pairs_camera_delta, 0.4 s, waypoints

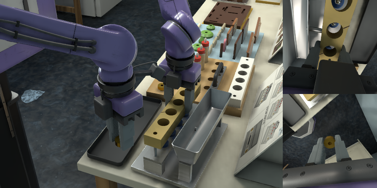R -41 91 799, 3 82 57, 65 42 -64, 26. L 98 27 1018, 3 82 57, -88 -24 40, 44. Base. Camera 724, -3 -82 -57

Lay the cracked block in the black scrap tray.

R: position x=-1 y=-1 z=+0 rotation rx=-0.1 ry=+0.0 rz=-0.1 grip=-26 | L: position x=-41 y=-28 z=+9 rotation rx=-0.1 ry=-1.4 rz=-1.1 grip=-10 | base forward=+0 left=+0 turn_left=+0.0
